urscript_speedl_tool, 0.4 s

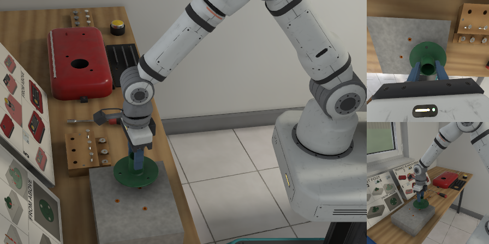R -51 921 987, 0 100 0, -36 0 93, 38. Base. Camera 1065, 5 63 78, 100 -7 0

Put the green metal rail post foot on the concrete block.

speedl(in_tool([0.041, -0.119, 0.037, -0.01, -0.01, 0.23]), a=5)
rq_move(191)
set_base([0.000, 0.000, 0.000])
